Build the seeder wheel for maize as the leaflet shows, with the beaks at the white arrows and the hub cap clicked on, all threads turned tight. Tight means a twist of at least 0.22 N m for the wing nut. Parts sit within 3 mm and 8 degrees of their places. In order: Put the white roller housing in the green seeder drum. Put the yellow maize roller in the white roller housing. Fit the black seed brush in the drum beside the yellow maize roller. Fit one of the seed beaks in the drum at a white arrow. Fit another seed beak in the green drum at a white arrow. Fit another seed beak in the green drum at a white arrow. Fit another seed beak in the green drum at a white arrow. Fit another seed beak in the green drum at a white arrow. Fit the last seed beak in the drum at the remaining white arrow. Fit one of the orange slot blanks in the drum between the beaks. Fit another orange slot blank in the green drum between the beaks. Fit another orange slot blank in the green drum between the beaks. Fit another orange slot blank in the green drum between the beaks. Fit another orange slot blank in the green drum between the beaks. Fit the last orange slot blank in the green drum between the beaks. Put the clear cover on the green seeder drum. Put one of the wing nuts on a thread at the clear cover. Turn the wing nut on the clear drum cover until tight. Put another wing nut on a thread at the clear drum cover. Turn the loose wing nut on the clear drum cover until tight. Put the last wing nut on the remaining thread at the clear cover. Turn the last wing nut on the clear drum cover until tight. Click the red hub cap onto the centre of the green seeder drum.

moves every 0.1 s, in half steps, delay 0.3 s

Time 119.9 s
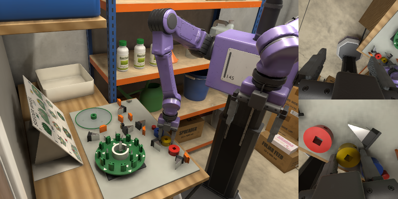C530 R534684463500600501405500530051e514548475 L570589367500600500421500561094e638517413

R500424490
R495396478e570390522
R488380451e552398552
R480376424e519430582
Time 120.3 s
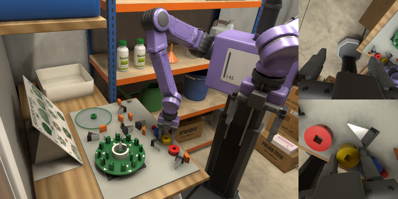C530 R533680463500600500404500530051e512545481 L570589367500600500421500561094e638517413

R468388396e486472581
R450404380e475504554
R426426372e468526523
R402446375e465540501
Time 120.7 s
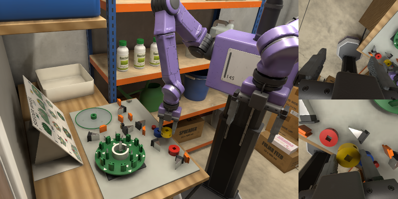C530 R531662455499600500405499530051e518532491 L571589367500600500421500561094e638517413

R378468397e460550494
R357486424e458556496
R344502459e457560507
R342514488
